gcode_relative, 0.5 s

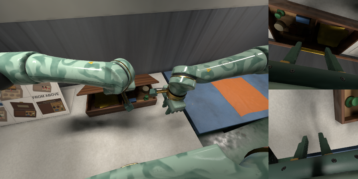R 329 -213 913, -1 0 -100, 100 0 -1, 28. L 432 -10 985, 47 0 -88, -1 100 -1, 60. Base. Head -12 52. Camera 145 -14 1349, 60 -13 -79, -21 -98 0

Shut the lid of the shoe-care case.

T2 G91 G1 X-28.4 Y0.2 Z-93.4 A0.1 B2.5 C-0.3 S54.2
